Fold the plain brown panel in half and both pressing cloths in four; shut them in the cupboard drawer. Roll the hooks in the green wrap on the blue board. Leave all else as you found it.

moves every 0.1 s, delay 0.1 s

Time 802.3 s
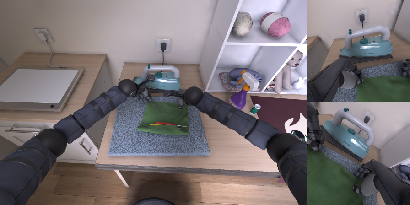C550 R533646369495600504512497599025t515528624i521568625m504569625r487567622l473568610e593596287 L493642376545590500517491402000t515458625i522449626m504451626r487453622l472451609e420600293 E500550

R500502497t500504499i500498499r500498500l500498500
R500501498t500500501i500498500m500498500l500500499
R500501497501501500500t500501500m500499500r500498500l500498500
Rt500505498i500496499m500498499r500498500
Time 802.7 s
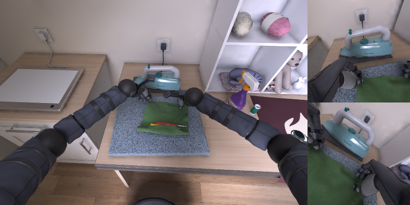C550 R533646367495600504512496599019t515532624i521565625m504566625r487563622l473565609e593597286 L493642376545590500517491402000t515458625i522449626m504451626r487453622l472451609e420600293 E500550

R500501497t501511497i500493498m500496499r500497500l500497500
Rt501511497i500493498m500496499
Rt501507498
Rt500504499m500498500r500498500l500498500
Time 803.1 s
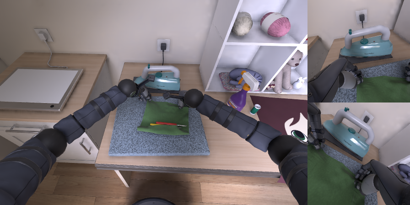C550 R533646367495600505513496599004t516541621i521558623m504563624r487560622l473562609e593597286 L493642376545590500517491402000t515458625i522449626m504451626r487453622l472451609e420600293 E500550

Ri500499500m500498500
Rt500502500i500499500m500498500r500498500
Rt500502500i500498500l500498500
Rm500498500r500498500
Rt500503500i499497500m500498500l500498500
Rt500503499r500498500
R500500501t500504499m500498500r500498500l500498500
Ri500496499m500497499r500498500l500498500
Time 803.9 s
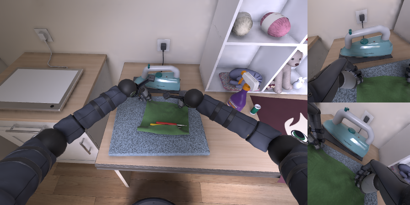C550 R533646367495600505513496599000t516544621i520556624m504559624r487556622l473559609e593597286 L493642376545590500517491402000t515458625i522449626m504451626r487453622l472451609e420600293 E500550

R499500501t500504499
Rt500505499r500498500l500498500
R500500501i500496499m500499500
Rm500499500
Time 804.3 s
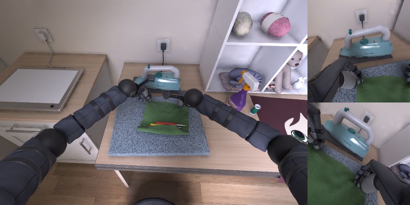C550 R533646367495600505513496599000t516545622i521555624m504557624r487554622l473557609e593597286 L493642376545590500517491402000t515458625i522449626m504451626r487453622l472451609e420600293 E500550

Rt501505498i500495498m500498500r500499500l500499500
Ri500494498r500499500l500499500
hold
Rt501505498r500499500l500499500
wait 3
R501497500500499502500
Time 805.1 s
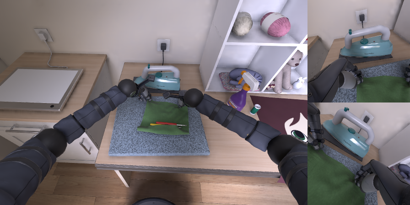C550 R533646367495600505513496599000t516545622i521555624m504555624r487552622l473554609e593597286 L493642376545590500517491402000t515458625i522449626m504451626r487453622l472451609e420600293 E500550

R501494500499499504500
R502492499499500505500
R502492499499500506500
R502492499499500506500t500506498
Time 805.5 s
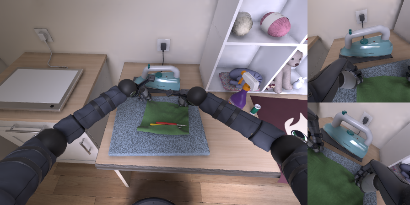C550 R534644367488599503512498599000t516545622i521555624m504554624r487552622l473554609e596596285 L493642376545590500517491402000t515458625i522449626m504451626r487453622l472451609e420600293 E500550

R502493499499500506500
R501496499t499497503i500498501m500498502r500495500l500495500
Rr500499500l499497500
R499499500t500499502i500496500m500497501l499500500
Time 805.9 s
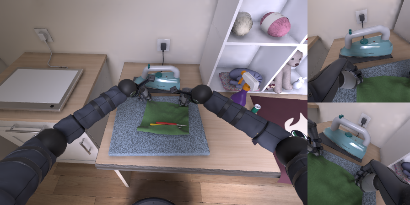C550 R534642367483598502512500599000t515543624i521555626m504554625r487550622l473552609e597596284 L493642376545590500517491402000t515458625i522449626m504451626r487453622l472451609e420600293 E500550

Rt500503499m500499499l500502500
Rt501509497i499494498m500498499
Rt501510496i499494498m500498499
Rt501504499i499497499m500499500
R500499500t501503499 L500499500
R500495498499500502500 L500494497499501500500
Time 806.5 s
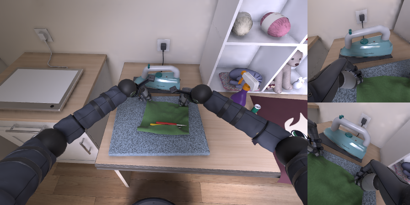C550 R534641367483598502512500599000t515544624i521553626m504552625r487551622l473553609e597596284 L493642376545590500517491402000t515458625i522449626m504451626r487453622l472451609e420600293 E500550

R500489495498500504500 L499487494497502500500
R500486494497500505500 L498483493497502499500
R500486494497500505500 L498483493497502499500
R500486492498500504500 L499483491497503500500
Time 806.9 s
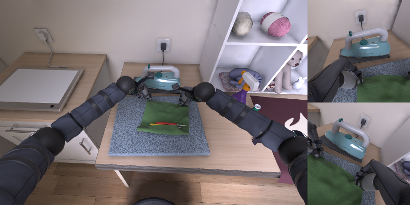C550 R533638365478598500512503599000t515544624i521553626m504552625r487551622l473553609e599595284 L492637374545589496515488402000t515458625i522449626m504451626r487453622l472451609e418598294 E500550

R500486490499500504500 L499482489499503501500
R500486489500500504500 L499482488500503501500
R499486489500500503500 L498482487500502501500
R499487488501500503500t501503499i500497499 L498483486500502501500
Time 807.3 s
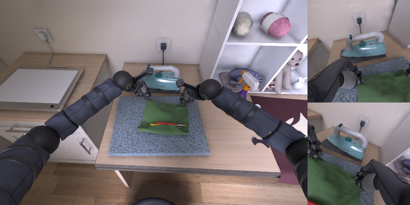C550 R533632361472596498512505599000t515544624i521553626m504552625r487551622l473553609e602593282 L492630370544589493511486402000t515458625i522449626m504451626r487453622l472451609e415596294 E500550

R499489487502500503500 L498485485501503502500
R499489487502500502500 L499486484502503502500
R499489487502501502500 L499487484502503501500
R498491486503500502500 L498489483502502501500
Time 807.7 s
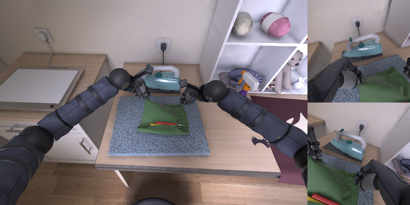C550 R533626356469595501512503599000t515543624i521553626m504552625r487551622l473553609e606593278 L491623363542591493508488401000t515458625i522449626m504451626r487453622l472451609e411595293 E500550

R498493485504500501500 L498491483503502500500e488498495
R498494485504500500500 L498492483503503500500
R498494486503500500500 L498492484503503500500
R499496491502500501500t501504499 L498495490
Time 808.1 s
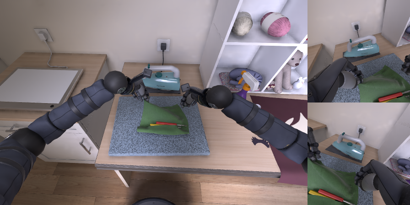C550 R532623350467594506512498599000t515543624i521553626m504552625r487551622l473553609e609593275 L490619356541591495505493400000t515458625i522449626m504451626r487453622l472451609e406595291 E500550

hold
L500500500
hold
Rt501503499
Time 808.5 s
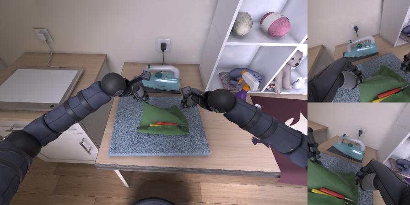C550 R531622348466594508512496599000t515544624i521553626m504552625r487551622l473553609e610593273 L490618354541591496503494400000t515458625i522449626m504451626r487453622l472451609e404595289 E500550

hold
R500500501 Lt502482493m500506497
R496504509500503497500t500501499i500499499m500501500r500502500l500502500e491501510 Lt502481493i498512495
R491509518500506495500t500498500i500500499m500502500r500503500l500503500 Lm501506497
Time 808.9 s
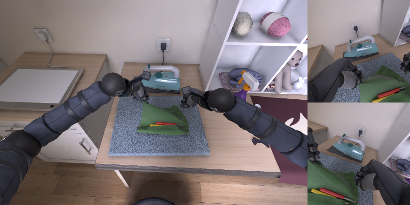C550 R531623349468594508514496599000t515543624i521553626m504552625r487551622l473553609e608593275 L490618354541591496503494400000t514458625i521449626m503452626r487453622l472451609e404595290 E500550

R488512524501507494500t500488500i500511500m500510500r500508499l500512500 L500500500
R488512525501507493500t501495500i500502500m500503500r500504500l500504500
R489512524501507493500t501489500i500509500m500509500r500509500l500507500
R490512522501507493500t500496500i500502500m500503500r500505500l500503500 L500500500501500500500
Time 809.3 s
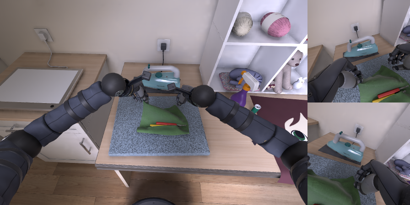C550 R527627359477597511522494597007t515536624i521559626m504558625r487557621l473561609e600596281 L490618354541591496503494400000t514457625i520448626m504451626r487453622l472451609e405595289 E500550

R493515514499505494500t500489500i500510500m500511500r500510500l500509500 L500500500
R496517505497502494500t500497500i500502500m500503500r500504500l500504500
R498519499496501494500t500494500i500505500m500506500r500506500l500506500
R499519498496501495500t500498500m500502500r500503500
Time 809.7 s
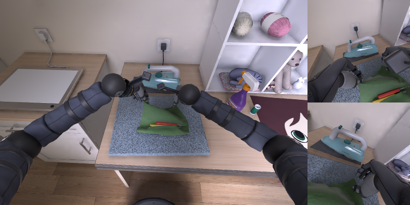C550 R525634363486599510527494596023t515528624i521566625m504566625r487566621l473568609e591598287 L490618354541591497503495400000t514457625i520448626m504451626r487453622l472451609e405595289 E500550

R498519498497500495500e493501504
R498518499497500495500t500499500
R499513499498500497500
R500509499m500501500
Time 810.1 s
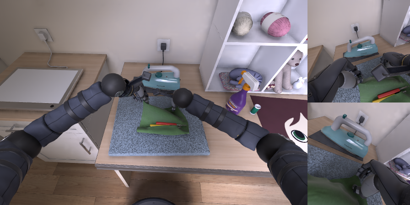C550 R524642363493600505528497596028t515525624i521568626m504568625r487569622l473571609e587599288 L490618354541591497503495400000t514457625i520448626m504451626r487453622l472451609e404595289 E500550

R501507499500500499500
R500506498
R499506498
R499505499
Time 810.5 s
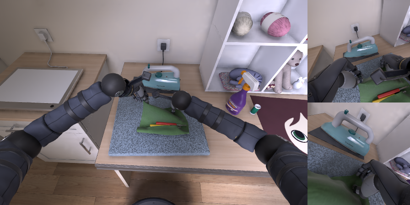C550 R525645362494600505528497596028t515525624i521568626m504569625r487569622l473571609e586600288 L490618354541591497503495400000t514457625i520448626m504451626r487453622l472451609e404595289 E500550

R500503500
R500501500
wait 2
R500501500501500500500t500502500i500498500r500495500l500495500
R500501501t501508499i500495499m500498500r500494500l500494500
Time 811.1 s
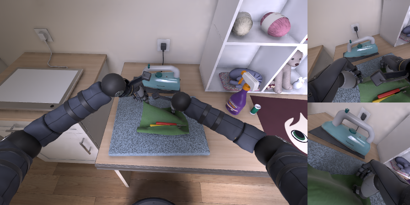C550 R524646362494600505528497596028t515525624i521568626m504569625r487569622l473571609e586601287 L490618354541591497503495400000t514457625i520448626m504451626r487453622l472451609e404595289 E500550

R501501502t502515496i499491498m500496499
Rt502519494i499490497m500494498r500497500l500497500
R501500502t501515496i500492498m500495499r500498500l500498500
R500500502501500500500m500496499r500498500l500498500
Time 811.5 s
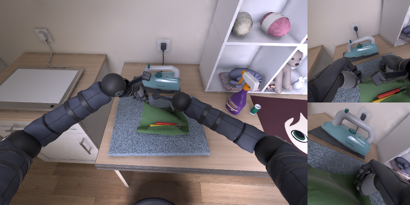C550 R525646363494600505527496596005t517541620i520558623m504564624r487563622l473565609e586601287 L490618354541591497503495400000t514457625i520448626m504451626r487453622l472451609e404595289 E500550

Ri500497500m500497500r500497500l500497500
R500500501t500503499i500496499m500496500r500497500l500496500
R501499501501500500500t500504499i500495499r500497500
R501499502t500505499i500495499m500497500r500497500l500497500
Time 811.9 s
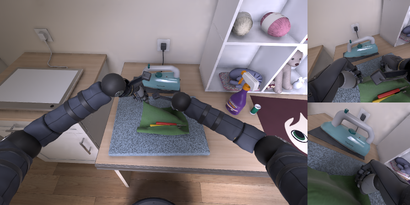C550 R525646363494600506528495596000t516545620i521556623m504560624r487559622l473561609e586601287 L490618354541591497503495400000t514457625i520448626m504451626r487453622l472451609e404595289 E500550

R500500502501500499500i499494499m500498500r500497500l500498500
R500500502t500503499i499495499m500498500r500497500l500497500
R500500501501500500500t499490504i500502501m500501501r500499500l500499500
R501499502t500497502i501500500m500501501r500499500l500498500
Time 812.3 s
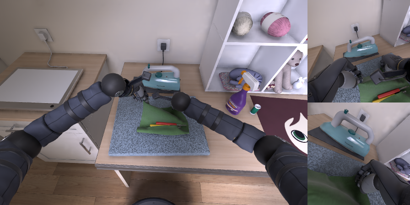C550 R525646364495600508528494596000t516544621i520556624m504557624r487556622l473558609e586601287 L490618354541591497503495400000t514457625i520448626m504451626r487453622l472451609e405595289 E500550

R501499502501500500500t501506499i500496499m500499500r500499500
Rt502515494i500492497m500496499r500498500
Rl500499500
Rt501511495i499492497m500497499r500498500l500498500
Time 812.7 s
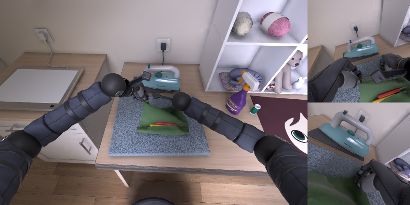C550 R525646365495599509528493596000t516546621i521555624m504555624r487554622l473556609e586601287 L490618354541591497503495400000t514457625i520448626m504451626r487453622l472451609e404595289 E500550

R500500500
Rt500493504i500500501m500500502r500497500l500496500
Rt500495504i500498501m500498502r500495500l500494500
Rt500497503i500497501r500495500
Rt500503500i500495500m500496500r500496500
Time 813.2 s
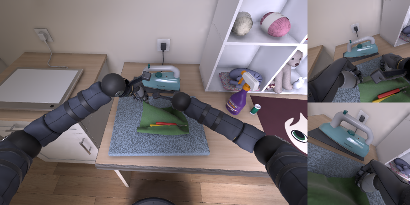C550 R525646365495599509528493596000t515543624i521555625m504554625r487551622l472552610e586601287 L490618354541591497503495400000t514457625i520448626m504451626r487453622l472451609e404595289 E500550

Rt500505500i500494499m500495500
Ri500493498m500495500
R500499500t501504498i500495498m500499499
R500498499t502515495i499490497m501495498
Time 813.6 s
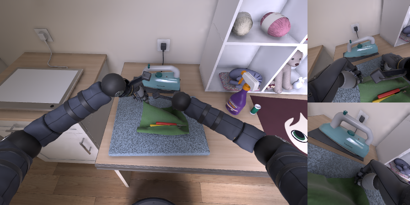C550 R525646365495599509528493596000t514543625i521552626m504550626r487547622l473549610e586601288 L490618354541591497503495400000t514457625i520448626m504451626r487453622l472451609e404595289 E500550

R500497500t502522492i498486495m501493497
R500497500t502523491i498485494
R500497499499500500500t502515494i499490496m500497498r500503500l499503500
R499499498t501505498i499495498m500500499l499504500
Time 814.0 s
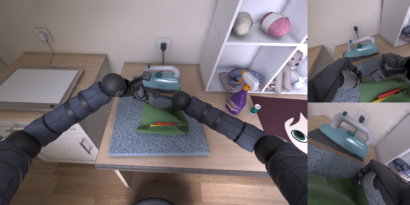C550 R525645365495600509528493596000t514545625i522551626m504549626r487547622l473549610e586600288 L490618354541591497503495400000t514457625i520448626m504451626r487453622l472451609e404595289 E500550

R499500498t501489499i500506499m500512501r500513500l499510500
R499500497499500500500t500495500i499501500m500504500r500505500l500505500
R500500497t500488500i500511501m500509500r500511500l500509500
R500500497499500501500t500496500i499503500m500502499r500503500l501504500
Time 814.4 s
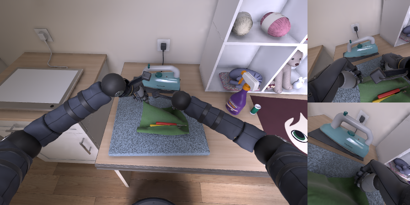C550 R525645364495600507527494596001t515540624i522554626m504556626r487556622l472557609e586600288 L490618354541591497503495400000t514457625i520448626m504451626r487453622l472451609e404595289 E500550

R499500497t500489500i499510499m500510499r500510500l500508500
R499499498499500500500t500498500i499501499m500502500r500501500l500502500
R499499498t500491500i500509500m500509500r500509500l500508500
R499500498l500508500
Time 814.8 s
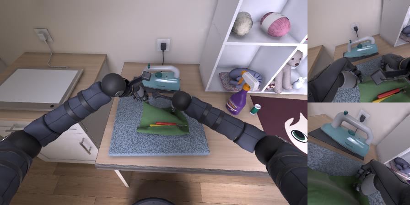C550 R525645363495600506528496596017t515531624i521563625m504563625r487563622l472564610e586601287 L490618354541591497503495400000t514457625i520448626m504451626r487453622l472451609e404595289 E500550

R500501498i500506500
R500502499501500500500i500502500r500501500l500502500
R500503499502500500500i500501500r500501500l500501500
R499504499503500499500
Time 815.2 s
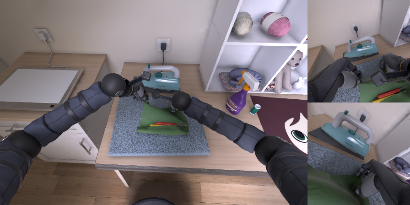C550 R525645362495600506528495596029t515525624i521569626m504569625r487570622l472571610e586601287 L490618354541591497503495400000t514457625i520448626m504451626r487453622l472451609e404595289 E500550

R500503499503500499500
R500503499
R500503499501500500500t501499500
hold
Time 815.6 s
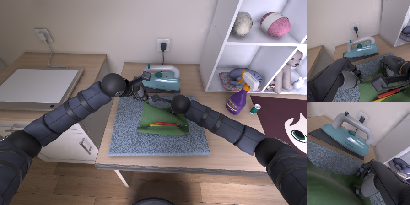C550 R524646362495599510527492596029t514525624i521569626m504569625r487570622l472572610e586602286 L490618354541591497503495400000t514457625i520448626m504451626r487453622l472451609e404595289 E500550

hold
hold
R501498501498498501500t502498501
R502493502496496502500r500499500
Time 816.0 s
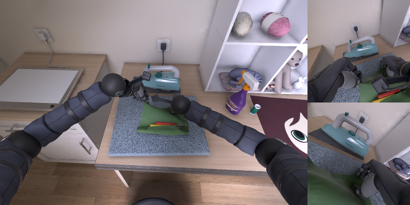C550 R524646362495599510527492596029t514525624i521569626m504569625r487570622l472572610e586602286 L490618354541591497503495400000t514457625i520448626m504451626r487453622l472451609e404595289 E500550

R503489502496496503500
R501488501495495504500t500502500i500498500r500497500l500497500e508490504
R494490503494493504500i500499500m500499500r500499500l500499500e503489508
R487493506494490504500i500499500m500500501r500499500l500499500
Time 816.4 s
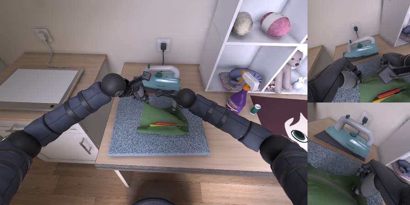C550 R524641363489599501518501598029t516525625i521568626m504569625r487568622l472570610e589598288 L490618354541591497503495400000t514457625i520448626m504451626r487453622l472451609e404595289 E500550

R483495506493489504500t499502500i500499500m500498500
R483495506493489504500m500499500r500499500l500498500
R483494505493488504500t500506499i500496499m500498499
R483495505493488504500t500502500i500499500m500499500r500498500
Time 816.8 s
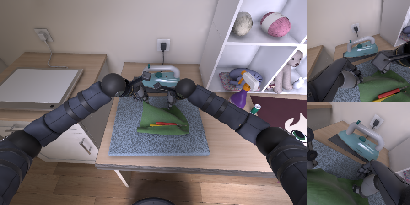C550 R517639364485598490504511599026t515526625i521567626m504568625r487568622l472569610e586596292 L490618354541591497503495400000t514457625i520448626m504451626r487453622l472451609e404595289 E500550

R482494506493489504500t500505499i500497500m500498500
R484496505493489503500t499500500i500499500m500498500r500498500l500499500
R487500503492490502500t500503499i500498499
R490504500492491501500t500499500i500499500r500499500l500498500
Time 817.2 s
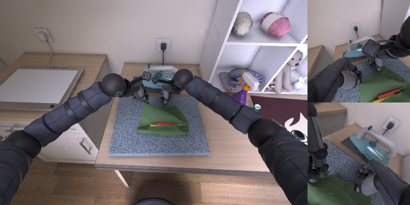C550 R510637366483596477486521597019t515530624i521564625m504566625r487566622l472568610e581592297 L490618354541591497503495400000t514457625i520448626m504451626r487453622l472451609e405595289 E500550

R492506499492492501500t500503500i500498500r500499500
R492506498492492500500t500499500i500500501m500498500r500499500
R492506498492491500500t500504499i500498499
R492506498493492500500t500499500i500501500
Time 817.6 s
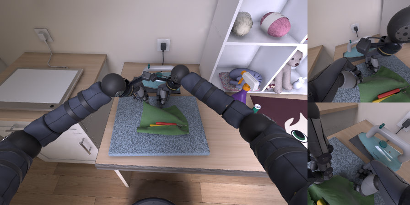C550 R506640365486592463474533591017t515531624i521563626m504564625r487564622l472567610e574591300 L490618354541591497503495400000t514457625i520448626m504451626r487453622l472451609e404595289 E500550

R495504499496495500500
Ri500501501
hold
hold
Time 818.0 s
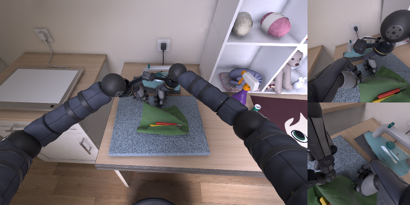C550 R505641365488590457468537587017t515531624i521564626m504563625r487564622l472567610e570589302 L490618354541591497503495400000t514457625i520448626m504451626r487453622l472451609e405595289 E500550

hold
hold
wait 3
R506498504500502503500t500499500 L500502506499500499500
R511496509500504505500t500498500i500501499m500501500r500501500 L501505512499499497500
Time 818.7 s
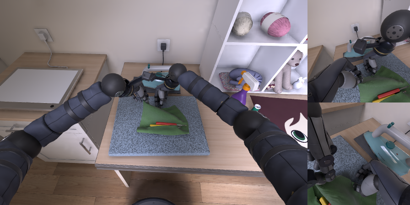C550 R505641365488590458468537587017t515531624i521563626m504563625r487564622l472567610e570589302 L490618354541591496503495400000t514457625i520448626m504451626r487453622l472451609e404595289 E500550

R514495512500505506500 L502506514499499496500
R513495511500504506500l500501500 L502507514499499496500
R513496510501504505500m500501500 L501509514499498497500
R511497509501504505500t500499500i500501500r500501500 L501512514499498497500
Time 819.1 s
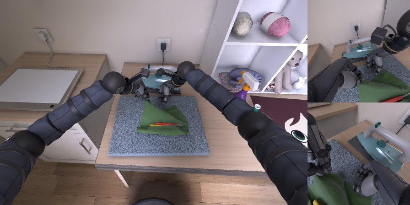C550 R510639370477588459471534589020t515529624i521564625m504564625r487565622l473567610e573589301 L491621360546589495505492400000t514457625i520448626m504451626r487453622l472451609e406596290 E500550

R511497509501504505500 L501513515500498496500
R511497508501504505500 L501513515500499496500
R507498505501503504500 L501511512500499497500
R504499503501502502500 L501510508500498498500
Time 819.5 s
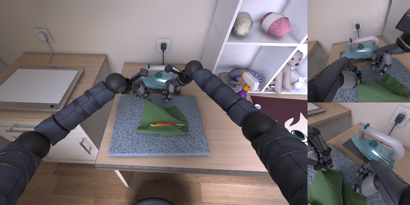C550 R515638373469587462474531592021t515528624i521565625m504565625r487566622l473567610e576590300 L491626366551586495506491401000t514457625i520448626m504451626r487453622l472451609e409598290 E500550

R502499502501502501500 L500510507500498499500
R503499502501502501500 L500510507500498499500
R503499502502502501500 L501510507500498499500
R503499502 L501510506501498498500
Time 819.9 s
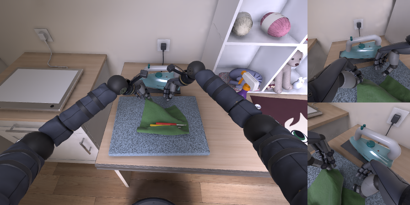C550 R516637374466587464476529593021t515528624i521565625m504565625r487566622l473567610e577590299 L492630370552585497509491401000t514457625i520448626m504451626r487453622l472451609e411599290 E500550

L500506504
hold
hold
R500500500
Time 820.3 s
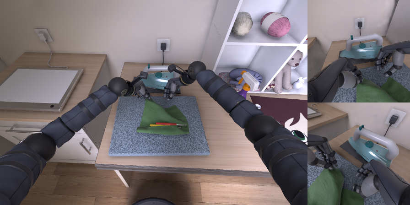C550 R516637375466587465477528593021t515528624i521565625m504565625r487566622l473567610e578591299 L492633371554584498510491401000t514457625i520448626m504451626r487453622l472451609e413600289 E500550

hold
R500500500501498500500t500497500i500503500m500503500r500503500l500503500
R500499500504493498500
R500499499506488497500t500495500i500506500m500506500r500505500l500506500
R500499498507487497500
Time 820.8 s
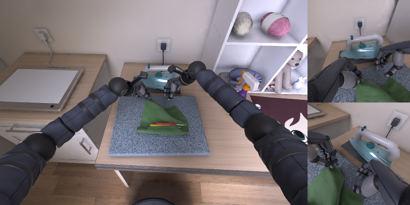C550 R516637375469589466471525592027t515526624i521568625m504568625r487569622l473570610e578591299 L492632371554584498510491401000t514457625i520448626m504451626r487453622l472451609e412600289 E500550

R500500498506487497500t500494500i500506500m500506500r500505500l500506500
R500500498506486496500
R499499499506486496500t500494500i500505500m500505500r500506500l500505500
R499499498507487497500e503495502
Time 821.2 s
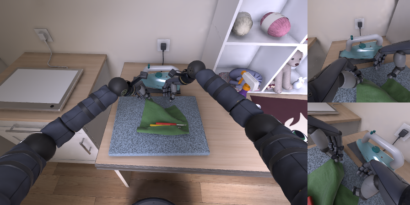C550 R517637374481593470453518587039t514520624i521574625m504574625r487574622l473577610e578590299 L492632371554584498510491401000t514457625i520448626m504451626r487453622l472451609e412600289 E500550

R500499498507487497500t501494500i500505500m500505500r500506500l500505500
R501499498506487496500m500504500
R499500498505488497500t500495500i500505500m500505500r500505500l500505499
R498501499505491499500
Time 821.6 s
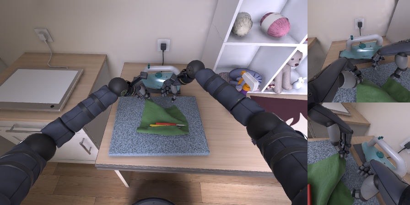C550 R517637374491597476438513578050t515514624i521579625m504580625r487581622l473582610e579588300 L492633371554584498510492401000t514457625i520448626m504451626r487453622l472451609e412600289 E500550

R498502499504494500500t500495500i500505500m500505500r500505500l500503500 L500500500
R499502499503495500500
R499502500503495501500t500495500i500505500m500505500r500505500l500503500
R498503500503495501500
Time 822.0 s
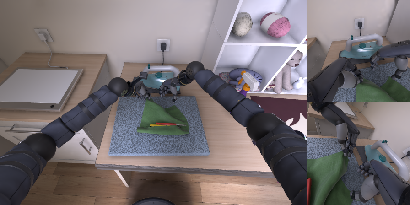C550 R517638374493598481431509572061t515509624i521585625m504585625r487586622l473586609e579589300 L492633371554584498510491401000t514457625i520448626m504451626r487453622l472451609e412600289 E500550

R498503499503495500500t500495500i500505500m500505500r500504500l500504499
R498502499504495500500
R498502500504494501500t500495500i500505500m500505500r500505500l500504499
R499502500503494501500
